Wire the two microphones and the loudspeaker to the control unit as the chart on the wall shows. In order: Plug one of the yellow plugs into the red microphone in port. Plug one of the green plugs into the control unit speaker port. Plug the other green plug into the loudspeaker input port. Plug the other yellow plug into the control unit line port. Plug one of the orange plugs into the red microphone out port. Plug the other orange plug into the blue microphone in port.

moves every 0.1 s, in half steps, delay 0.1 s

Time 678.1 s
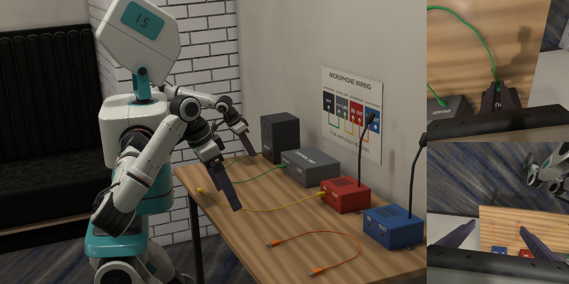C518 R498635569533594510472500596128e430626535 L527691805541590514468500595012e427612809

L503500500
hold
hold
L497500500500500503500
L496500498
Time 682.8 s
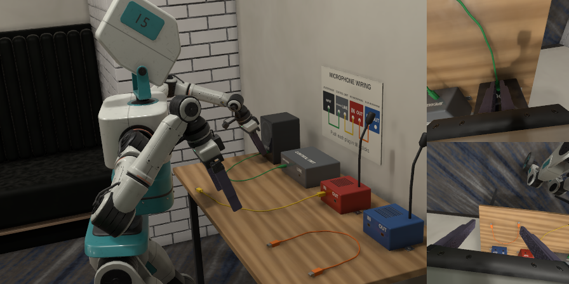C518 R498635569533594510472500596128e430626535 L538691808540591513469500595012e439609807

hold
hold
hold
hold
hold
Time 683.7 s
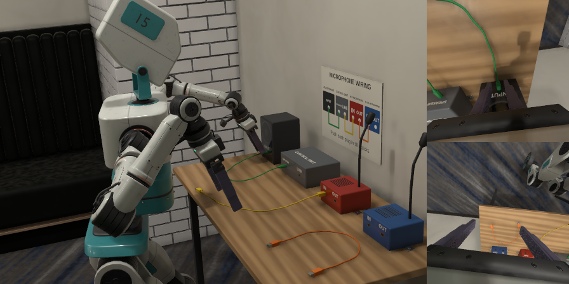C518 R498635569533594510472500596128e430626535 L534687806540591514467500594034e436609808

L429458431500462497500
L431480417502448496500
L434496412503440497500
L436504408503438497500
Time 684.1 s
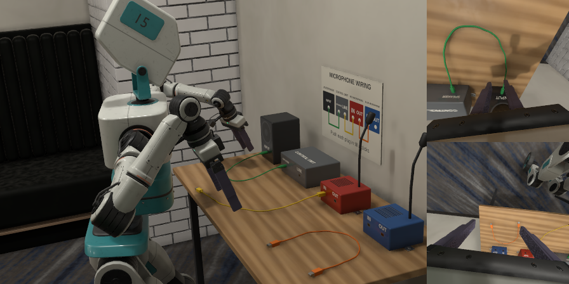C518 R498635569533594510472500596128e430626535 L517680789535589530435500576034e431609809

L435504406503436497500e599464477
L434504404503436497500e619458463
L435504406506436498500
L435506406506436501500
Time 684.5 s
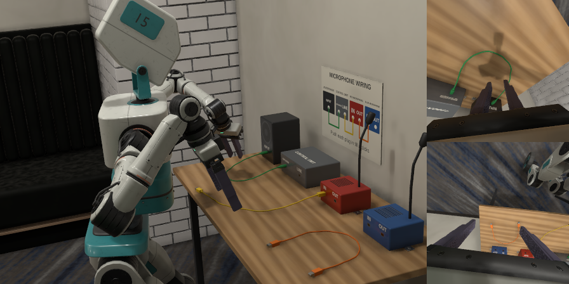C518 R498635569533594509472500596128e430625535 L505680771522587544410501543034e448603804

L435506406504438502500
L435504406503438500500e606486412
L434504404506436501500e596472402
L435504406505436503500e579470401
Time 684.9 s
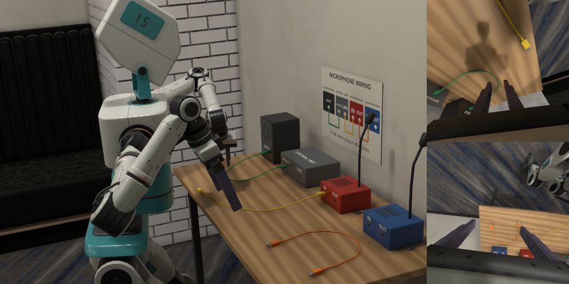C518 R498635569533594509472500596128e430626535 L489681749496585553400501492034e479598782

L435508409504438502500e561488413
L437518418503442503500e546512435
L442526434503450503500
L458536464500466503500
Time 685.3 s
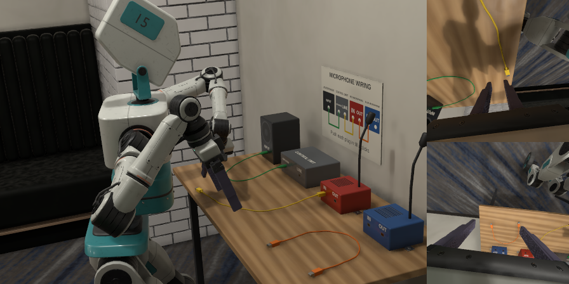C518 R498635569533594510472500596128e430625535 L476684732473582550412500452034e490599767

L473540488498482501500
L487526500
L496510498
L499502498500500500500
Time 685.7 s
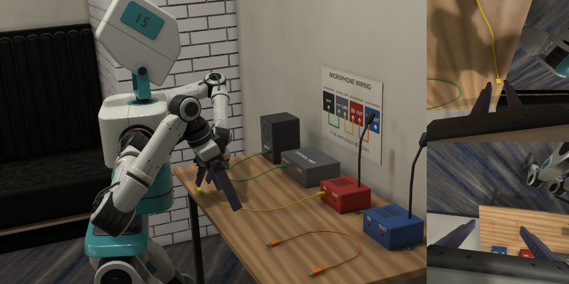C518 R498635569533594510472500596128e430625535 L472690730469582547416500445034e491603767

hold
hold
L492522512500500500495
L483544521501500502494
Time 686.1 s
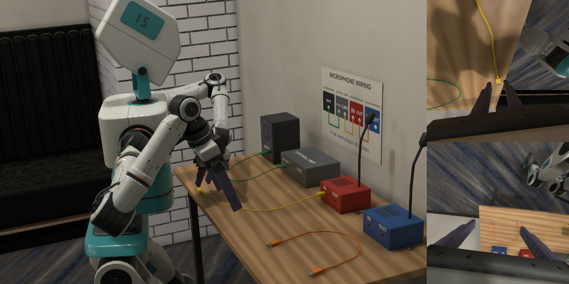C518 R498635569533594510472500596128e430626535 L472690730469582547416500445034e491603766

L482544522
L488532517
L493518511
L497508503
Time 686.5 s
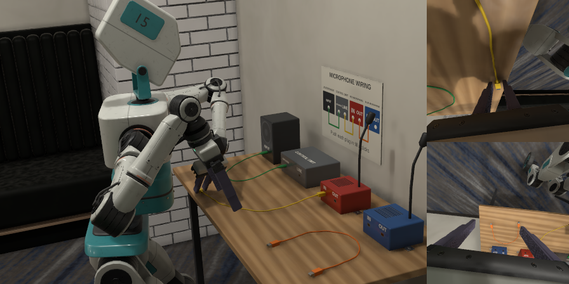C518 R498635569533594510472500596128e430626535 L469699735468582548417500445028e490609769

L500502500
L500502500500502500472
hold
hold
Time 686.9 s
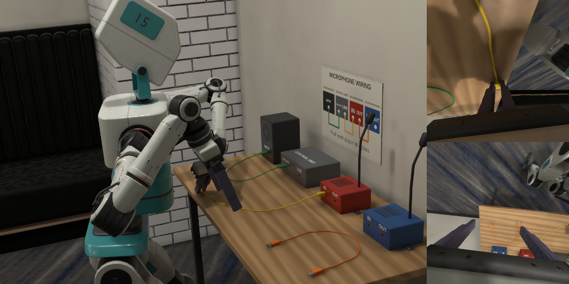C518 R498635569533594510472500596128e430626535 L469699735468582548416500446014e490609769

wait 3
L506472501500504500500
L514440499500510500500
L536428497500524500500
L556434496500538500500e501448482
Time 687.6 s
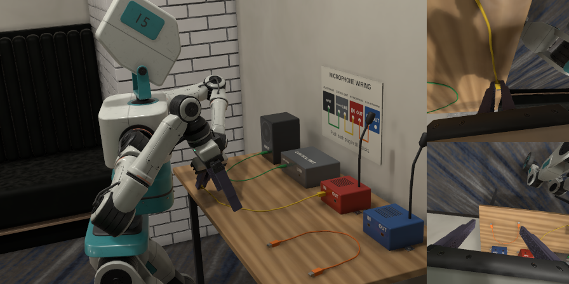C518 R498635569533594510472500596128e430626535 L470693735470582549414500449014e490605769

L569448496500546500500e502454478
L573464495501548502500
L574478497501550502500e504474476
L574486497500550500500e500460474
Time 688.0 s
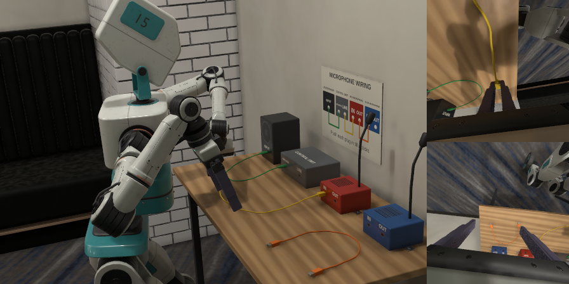C518 R498635569533594510472500596128e430626535 L484681734487582556402499478014e490596765

L573490495500550497500e498464481
L573496495499550498500e497480493
L573500495500550500500
L576500496500550500500
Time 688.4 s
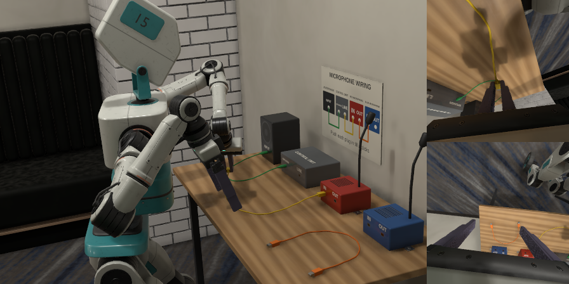C518 R498635569533594510472500596128e430626535 L500679733509582557401499516014e490589761

L573500495500550500500
L573500495499550498500e488508527
L573504495499550498500
L573510495500550500500
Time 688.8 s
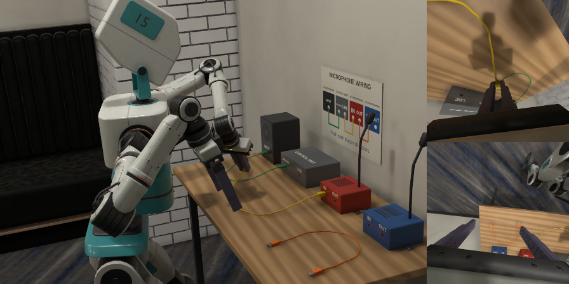C518 R498635569533594510472500596128e430626535 L518679732531582548417499555014e488590767

L574514497500552500500
L574520497499550498500
L576530496499550498500
L578536499500548500500
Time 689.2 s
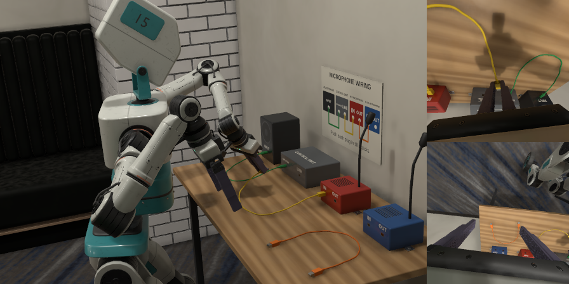C518 R498635569533594510472500596128e430626535 L535683731547582533443500582014e485592773

L579534503500540500500
L576528508499528498500
L560520511499516498500
L542512510500506500500
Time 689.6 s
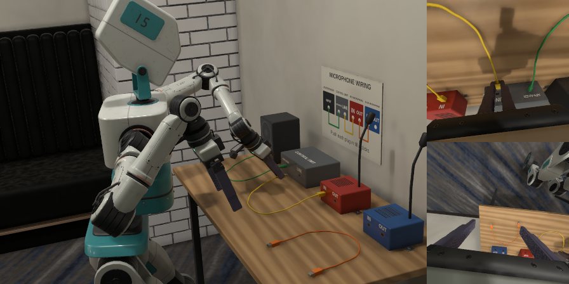C518 R498635569533594510472500596128e430626535 L550689732554582520465499594014e484596776

L521504507500502500500
L507502502
L501500502
hold
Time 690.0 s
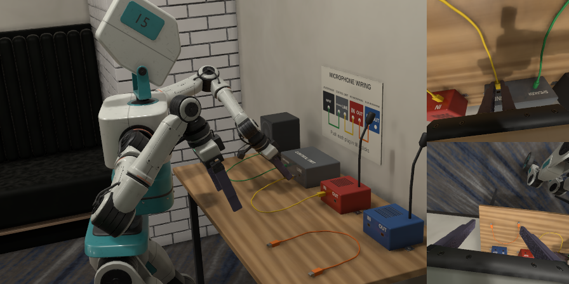C518 R498635569533594510472500596128e430626535 L556691733555582518469500595014e484598776

L502500499
hold
L500500500
hold
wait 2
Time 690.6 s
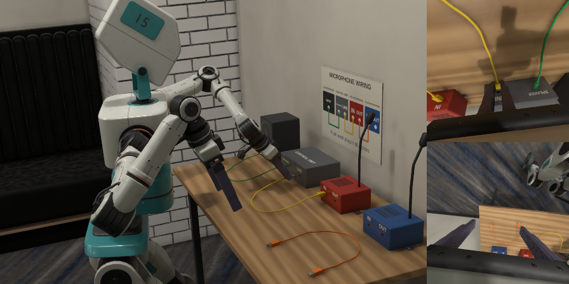C518 R498635569533594510472500596128e430626535 L556691733555582519468500595014e484598776

L507498499500500503500
L514498499498500504500
L516498500
L511500501
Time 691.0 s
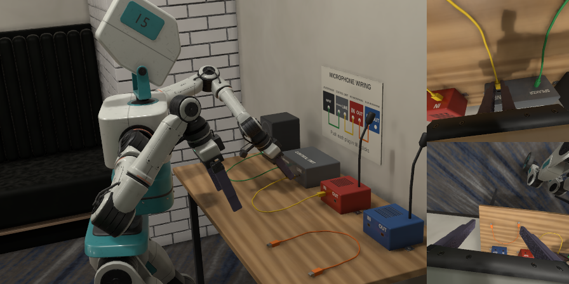C518 R498635569533594510472500596128e430626535 L558690733553583518468500595014e485598775

L510500502
L511500504
L513500507502500499500
L516500507
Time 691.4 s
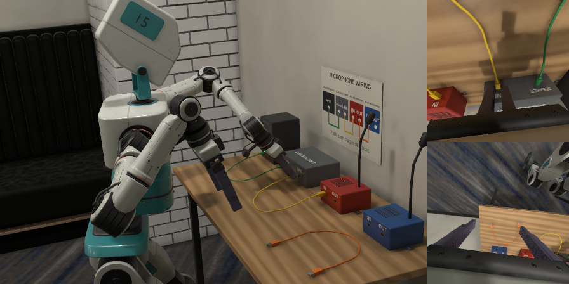C518 R498635569533594510472500596128e430626535 L560690734553583518468500595014e485598775

L520500509502500496500
L522500511501500494500
L527498514502500493500
L531498516504500492500
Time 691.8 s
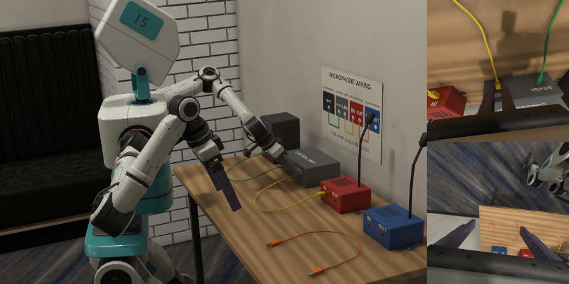C518 R497635569533594510472500596128e430626535 L561690734554582518469500595014e485598774

L528498516
hold
L524496514502498493500
hold
L523496512
L513498507500500497500
